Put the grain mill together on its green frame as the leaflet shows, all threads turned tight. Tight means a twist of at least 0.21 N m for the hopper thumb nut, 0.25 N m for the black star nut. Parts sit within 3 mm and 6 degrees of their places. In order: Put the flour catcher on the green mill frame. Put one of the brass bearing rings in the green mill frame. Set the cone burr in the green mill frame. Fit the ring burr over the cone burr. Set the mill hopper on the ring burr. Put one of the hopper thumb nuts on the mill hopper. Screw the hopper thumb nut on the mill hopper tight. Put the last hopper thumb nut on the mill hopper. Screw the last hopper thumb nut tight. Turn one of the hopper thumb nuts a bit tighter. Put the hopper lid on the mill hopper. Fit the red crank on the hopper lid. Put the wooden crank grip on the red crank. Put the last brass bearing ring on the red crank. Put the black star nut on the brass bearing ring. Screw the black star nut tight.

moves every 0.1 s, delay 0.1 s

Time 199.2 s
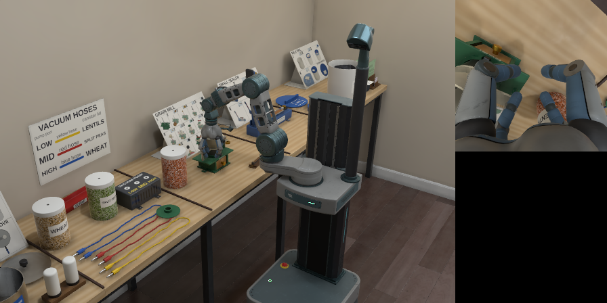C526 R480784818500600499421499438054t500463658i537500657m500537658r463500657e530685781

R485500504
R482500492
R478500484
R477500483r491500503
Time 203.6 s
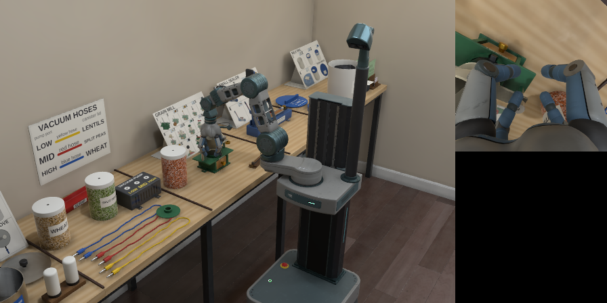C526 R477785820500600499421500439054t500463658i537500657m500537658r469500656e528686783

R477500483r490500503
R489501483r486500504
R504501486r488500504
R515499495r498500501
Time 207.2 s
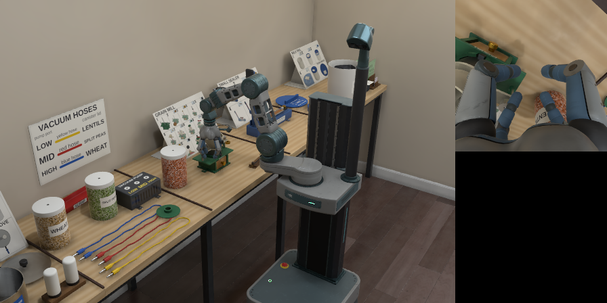C526 R477785815500600499421500438054t500463658i537500657m500537658r463500658e530684780

R506500517
R494500514
R485500503
R482500493
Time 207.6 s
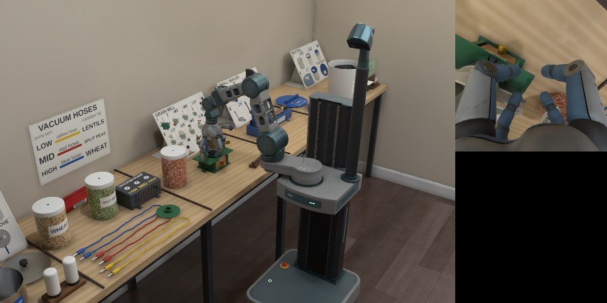C526 R478785821500600499421500439054t500463658i537500657m500537658r465500657e528686783

R478500485
R477500483r490500502
R489501484r486500504
R504500486r488500503
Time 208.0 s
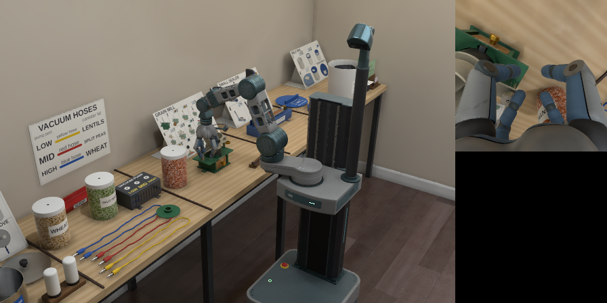C526 R471785815500600500421500439054t500463658i537500657m500537658r467500656e525686780

R515499495r497500501
R519500506r502500500
R520500515r503500499
R517500516
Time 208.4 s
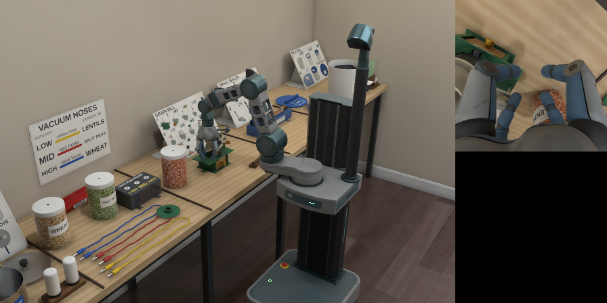C526 R477785815500600500421500438054t500463658i537500657m500537658r461500658e530684780

R505500515
R493500514
R485500504
R483500492
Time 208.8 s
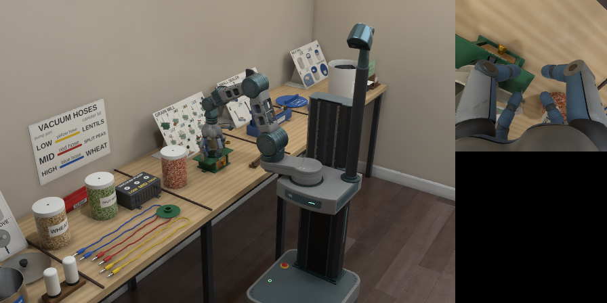C526 R478785821500600499421500439054t500463658i537500657m500537658r465500657e528686783

R478500484
R476500483r491500503
R489501484r487500504
R504500486r488500503
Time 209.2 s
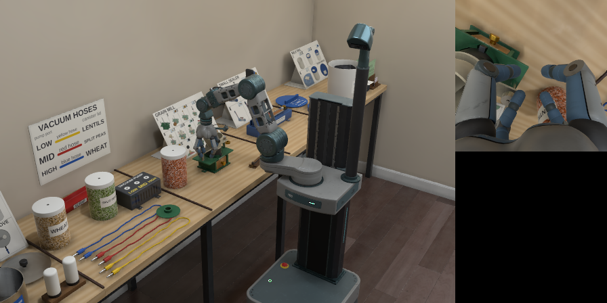C526 R471785815500600500421500439054t500463658i537500657m500537658r467500657e525686780

R515499495r497500501
R519500506r501500500
R520501514r503500499
R517500516
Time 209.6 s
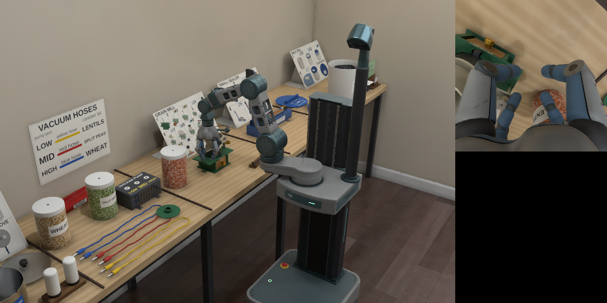C526 R477785815500600500421500438054t500463658i537500657m500537658r461500658e530684780

R505500516
R493500514
R485500503
R483500492
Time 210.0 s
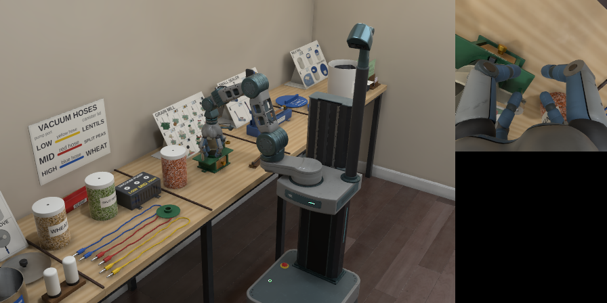C526 R478785821500600499421500439054t500463658i537500657m500537658r465500657e528686783

R478499485
R477499483r491500503
R489501484r487500504
R504501485r488500503
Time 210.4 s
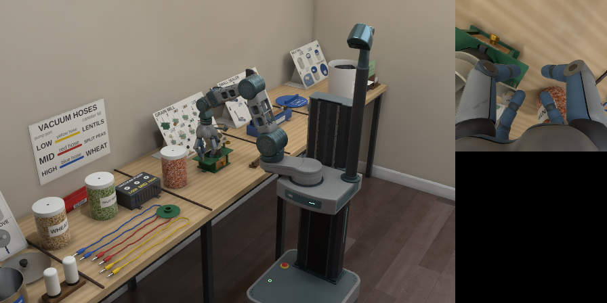C526 R471785815500600500421500439054t500463658i537500657m500537658r466500657e525686780

R515499495r497500501
R519500507r501500500
R520500515r503500499
R517500516
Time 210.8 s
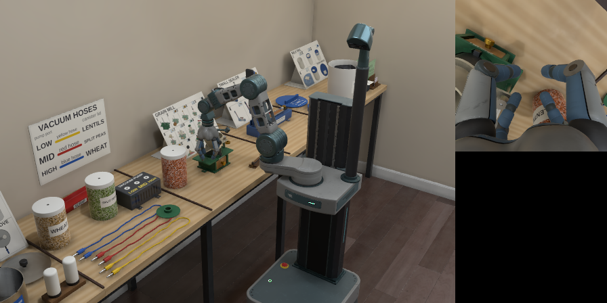C526 R477785815500600500421500438054t500463658i537500657m500537658r461500658e530684780

R505500515
R493500514
R485500504
R483500492
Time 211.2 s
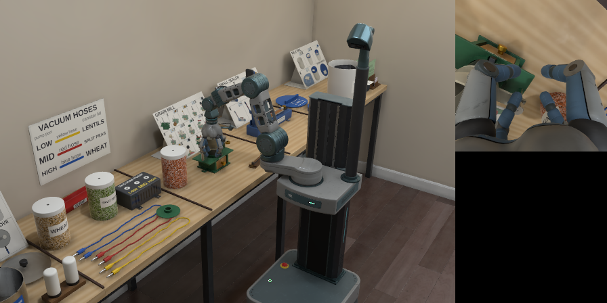C526 R478785821500600499421500439054t500463658i537500657m500537658r465500657e528686783

R478500484
R477500483r491500503
R489501484r487500504
R504500485r488500504
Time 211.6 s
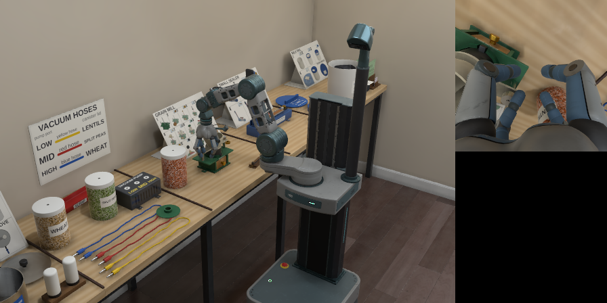C526 R471785815500600500421500439054t500463658i537500657m500537658r467500656e525686780

R515499495r497500501
R518500505r502500500
R513501508r503500499
hold
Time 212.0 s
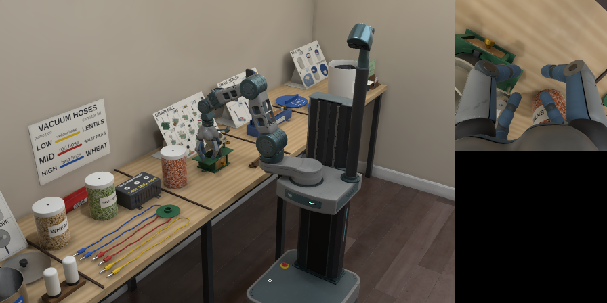C526 R476785814500600500421499438054t500463658i537500657m500537658r461500658e529685779

hold
hold
hold
R507499507
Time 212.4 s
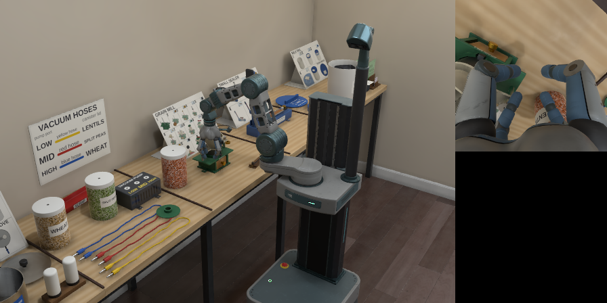C526 R477785814500600499421499438054t500463658i537500657m500537658r463500658e529685779

R512499514
R506500517
R493500514
R484500503
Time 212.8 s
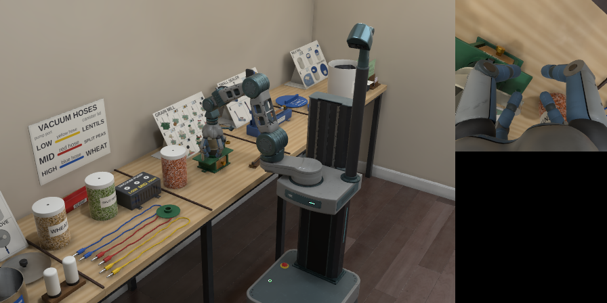C526 R479785820500600499421499438054t500463658i537500657m500537658r463500658e529685783

R482500492
R479500485
R477500483r491500502
R489501484r487500503
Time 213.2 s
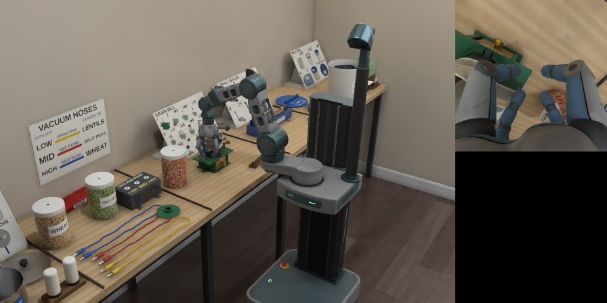C526 R473785817500600499421500439054t500463658i537500657m500537658r472500655e525686781

R504501485r488500503
R516499495r497500501
R520499507r501500500
R520500515r503500499
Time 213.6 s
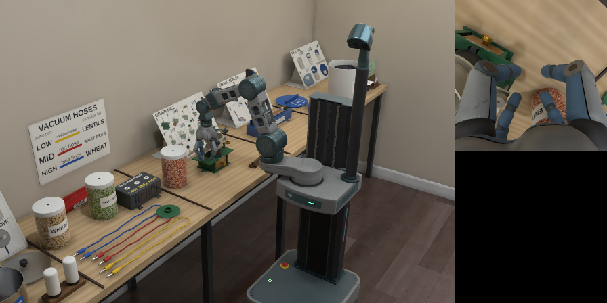C526 R475785813500600500421500438054t500463658i537500657m500537658r460500658e529685779

R517500516
R505500515
R492500514r501500500
R485501504
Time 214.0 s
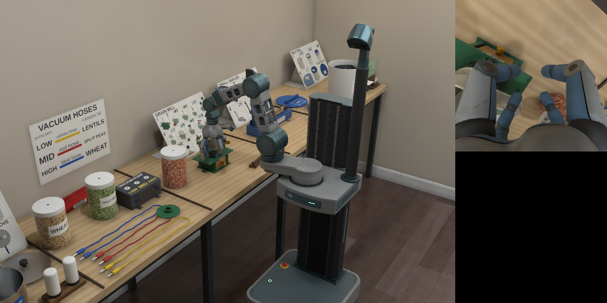C526 R479785820500600499421499438054t500463658i537500657m500537658r462500657e529685783

R482500492
R478500484
R476500482r491500503
R488502483r487500504
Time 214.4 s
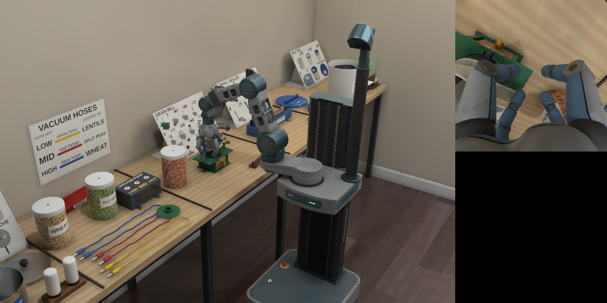C526 R473784817500600499421500439054t500463658i537500657m500537658r472500655e525687781

R504501485r490500503
R516499495r498500500
R520499507r501500499
R520500515r502500499
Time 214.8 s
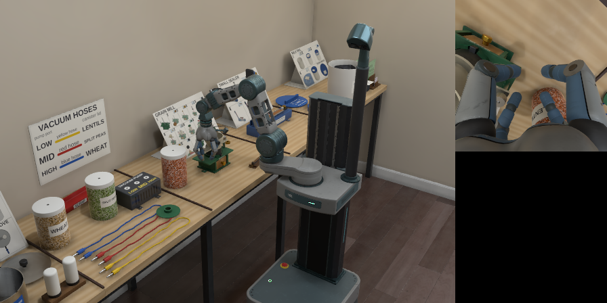C526 R475785813500600500421500438054t500463658i537500657m500537658r461500658e528685779

R517500516
R505500515
R493500514
R485500504
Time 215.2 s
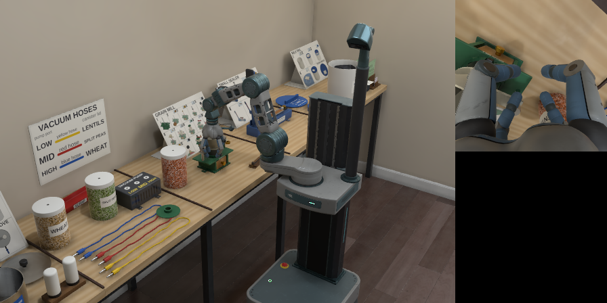C526 R479785820500600499421499438054t500463658i537500657m500537658r462500657e529685782

R483500492
R478500484
R477501482r492500503
R487502482r488500504
